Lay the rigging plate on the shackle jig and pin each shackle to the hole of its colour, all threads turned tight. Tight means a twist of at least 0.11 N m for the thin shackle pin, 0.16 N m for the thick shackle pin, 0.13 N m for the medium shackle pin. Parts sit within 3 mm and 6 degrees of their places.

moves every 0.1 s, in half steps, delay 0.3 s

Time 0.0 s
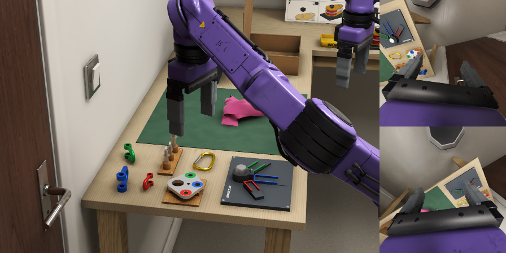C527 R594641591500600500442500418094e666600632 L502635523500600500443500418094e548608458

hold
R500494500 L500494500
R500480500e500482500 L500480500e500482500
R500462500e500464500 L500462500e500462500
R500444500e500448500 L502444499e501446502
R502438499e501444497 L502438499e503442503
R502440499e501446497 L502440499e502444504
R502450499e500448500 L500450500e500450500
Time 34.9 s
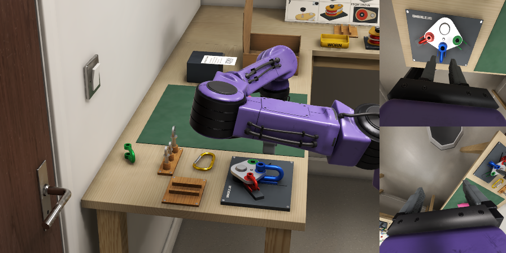C527 R629626613500600500411500453094e711584616 L547685590498600500528500596034e513624513

L355500544504544514500
L355500544506544513500
L354500546508544514500
L355502544508546514500
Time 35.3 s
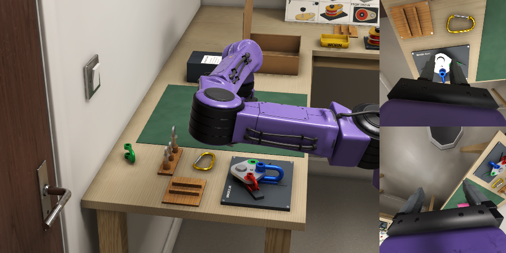C527 R629626613500600500411500453094e711584616 L520683597491600503554502584037e512627513

L355500544508546514500
L360498544510544513500e501518537
L374500542509542511500
L392506536511536510500
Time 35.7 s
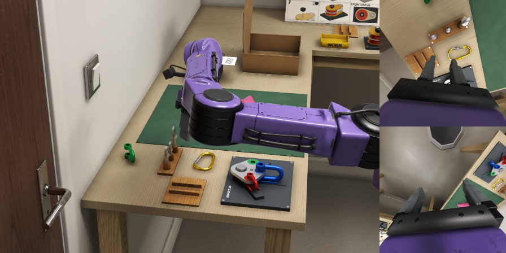C527 R629626613500600500411500453094e711584616 L498683604486599509572504569037e512628515

L412524529508530509500
L429542522508522508500
L454554514
L477554508
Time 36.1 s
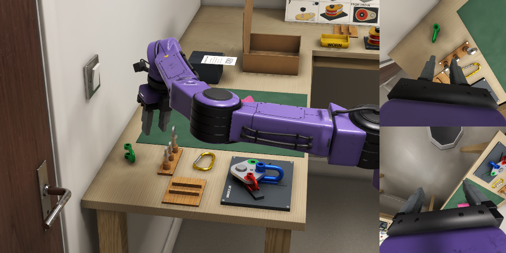C527 R628626613500600500412500453094e711584616 L473684611484597518588506547037e513631524

L495538504
L501518502
hold
hold
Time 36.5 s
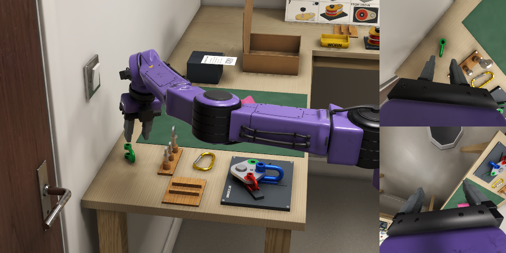C527 R628626613500600500412500453094e711584616 L465693614483596521591507540037e513635528

hold
hold
hold
L491524504
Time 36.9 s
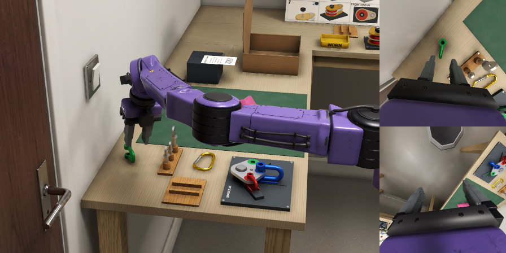C527 R629626613500600500412500453094e711584616 L465694614483596522591507541037e513635528

L482548508
L482568508
L490564507
L496542502
L500518500
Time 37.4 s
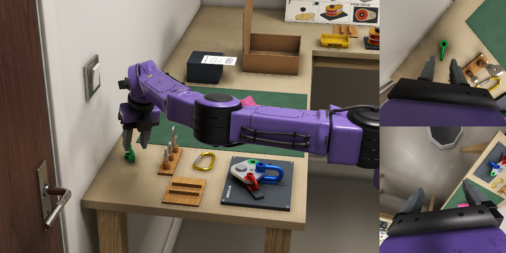C527 R629626613500600500412500453094e711584616 L463699615483596522591507541037e514636529

hold
L502500499
L502500499500500500463
hold
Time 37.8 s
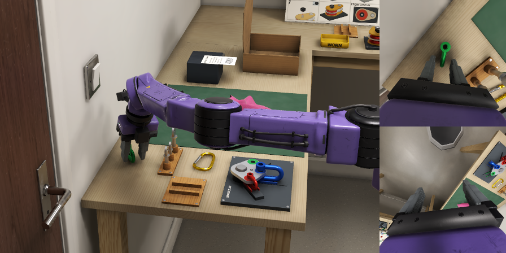C527 R628626613500600500412500453094e711584616 L462706615483596522591507541037e514639532

L500500500
hold
hold
hold
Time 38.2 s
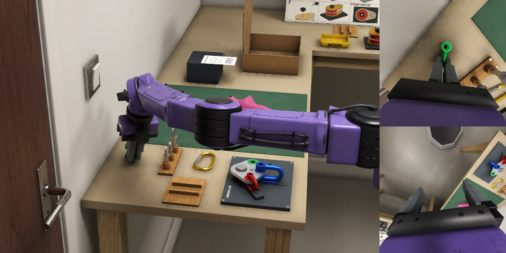C527 R629626613500600500412500453094e711584616 L463706615483596522591507541010e514639532

L500472500e498498496
L500440500
L500400500
L508380499500498500500
L538378497500488500500
L567396495500474500500
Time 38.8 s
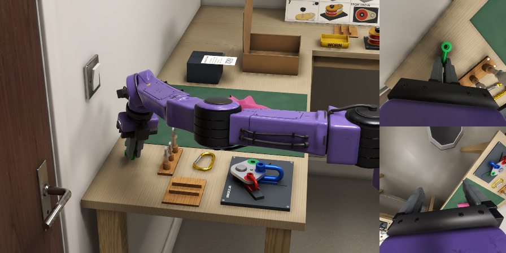C527 R628626613500600500412500453094e711584616 L462702615483596522591507540010e514639531

L584430498501454497500e496470471
L586462502500436496500e500480491
L603486505500422496500
L625496506501412497500
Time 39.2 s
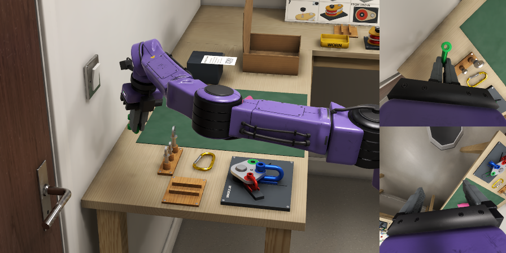C527 R628626613500600500411500453094e711584616 L470680615480596520587507549010e513629525

L645500502501408497500
L654500498501404497500
L656500497501404497500e521458543
L654500498501404497500e528454555
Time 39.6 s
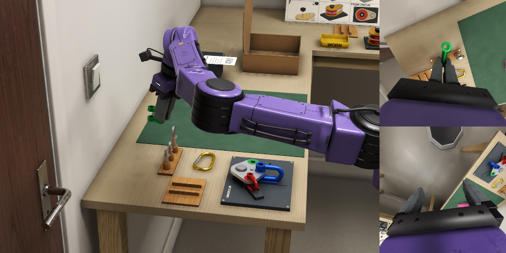C527 R628626613500600500411500453094e711584616 L488677615475596511555505583010e514624527

L655500500503406497500e536450563
L653500501504406498500e545444568
L652500499502408499500e552444569
L646504500502410499500e557446567
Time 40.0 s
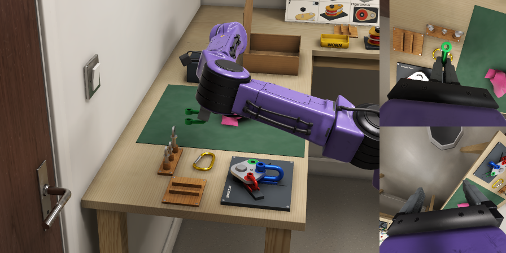C527 R629626613500600500411500453094e711584616 L515677615474596498500503600010e518616535

L631518500502420499500e553462562
L609538500502432499500
L574556498500454500500
L543568499500474500500
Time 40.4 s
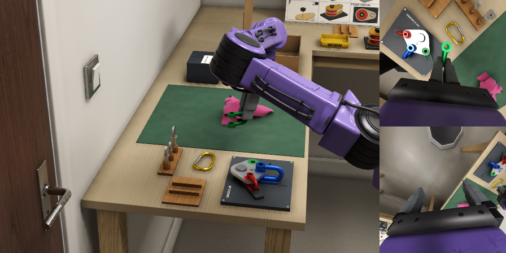C527 R629626613500600500411500453094e711584616 L538677616478597487453501589010e525609544

L519572498
L508572499502496499500e495538518
L502568499
L500558500
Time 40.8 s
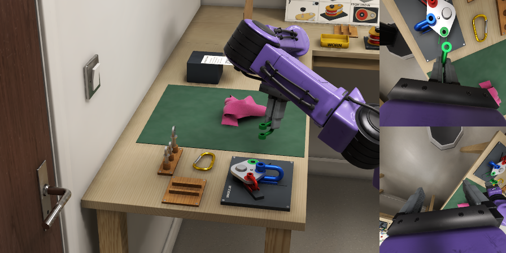C527 R629626613500600500412500453094e711584616 L554685616482597481428500569010e531607553

L500538500
hold
hold
hold
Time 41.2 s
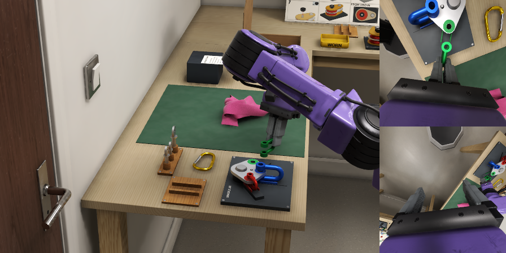C527 R628626613500600500412500453094e711584616 L554699616483597481426500568010e531614556

hold
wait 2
L495506493
L489512485
L481512476
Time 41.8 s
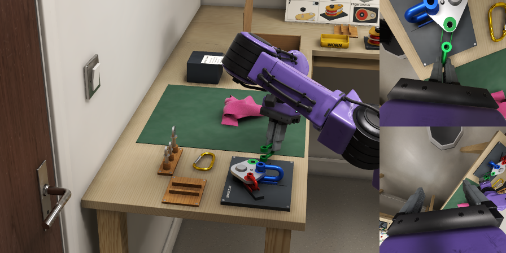C527 R629626613500600500411500453094e711584616 L554700616483597482426500568010e531614556

L474506470
L470500467
L470500467
L475500474e482502473
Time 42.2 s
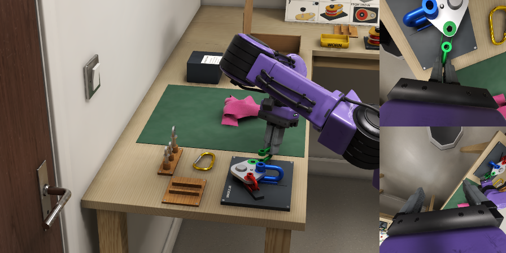C527 R629626613500600500411500453094e711584616 L552702613483597482427500568010e529615554

L483502481e485506480
L492500491
hold
hold
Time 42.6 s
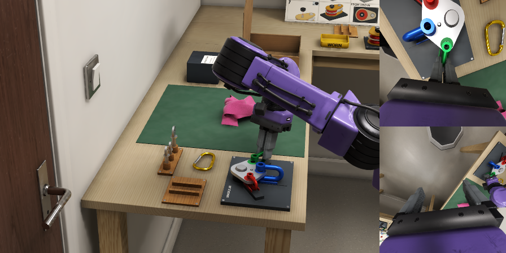C527 R629626613500600500412500453094e711584616 L547702608483597482427500568010e525614549

L500500500498500501522
hold
L499500498500500500500
hold
hold
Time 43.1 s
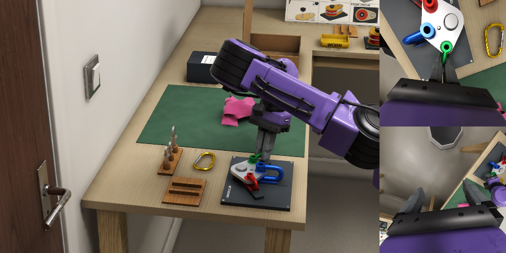C527 R629626613500600500411500453094e711584616 L547702607483597481426500568025e525615548

hold
L500474500
L500446500
L496414502e503462477
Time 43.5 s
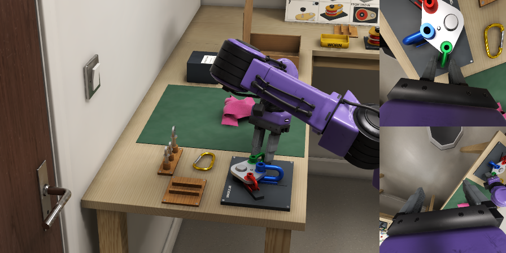C527 R629626613500600500412500453094e711584616 L547702607483597481426500568032e524615547

L487404501502496499500e501464471
L465410504503490497500
L437430510504482494500
L408460514508474492500
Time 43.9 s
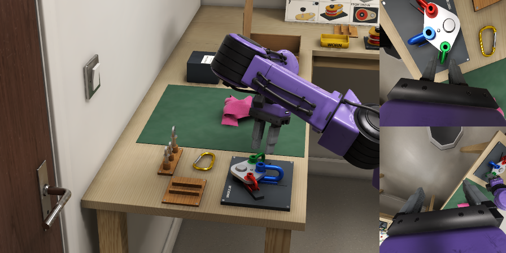C527 R629626613500600500412500453094e711584616 L546692607483597482426500568032e525609544

L388484518509470492500
L374498520512466493500e477528473
L366500524515464494500e479532481
L362502523515462494500e483534490
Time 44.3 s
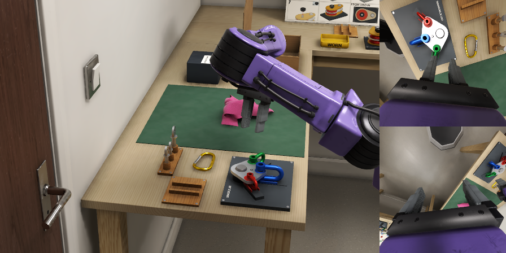C527 R629626613500600500412500453094e711584616 L537681608487598483421500561032e523607539

L362500523517462495500e488528499
L370502522515464495500e494528507
L382504521514468498500
L407518517513474499500
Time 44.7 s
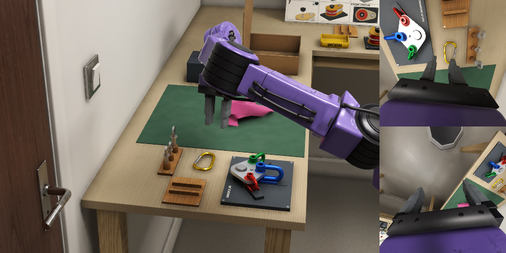C527 R629626613500600500411500453094e711584616 L511681613497599490408501540032e519614535

L429534513511480500500
L460548509
L481550506
L495536504
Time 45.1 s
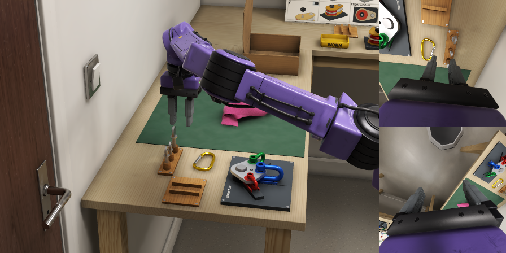C527 R628626613500600500412500453094e711584616 L493681615500600497403501523032e519617538

hold
L502504499
hold
hold
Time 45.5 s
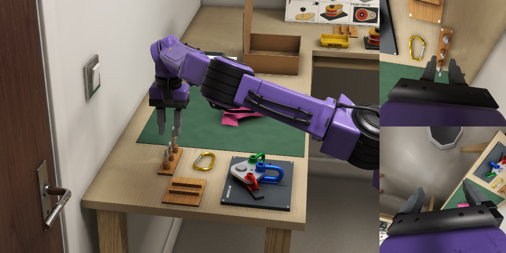C527 R628626613500600500412500453094e711584616 L487689616500600500402500518032e519621540

hold
hold
hold
hold
